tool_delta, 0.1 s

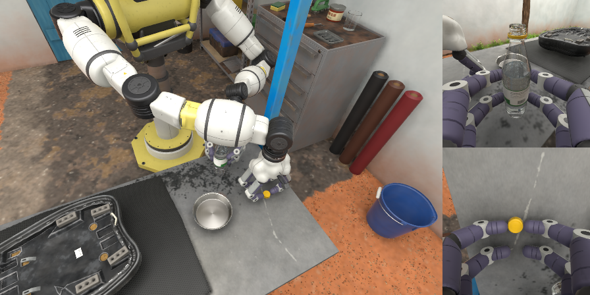R 208 870 533, 0 100 0, -92 0 -40, 29, tips 29 -29 211, 29 26 211, -29 25 210, -29 -25 210. L 29 778 637, -21 31 -93, -97 0 22, 49, tips 29 37 234, 29 -37 233, -29 -38 233, -29 38 234. Camera 868, 3 75 66, 100 -4 0

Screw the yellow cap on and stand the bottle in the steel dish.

R500500502500500500499t500499499i500497499m500498499r500502499 L500500500500500500486t500489497i500516495m500517495r500483495
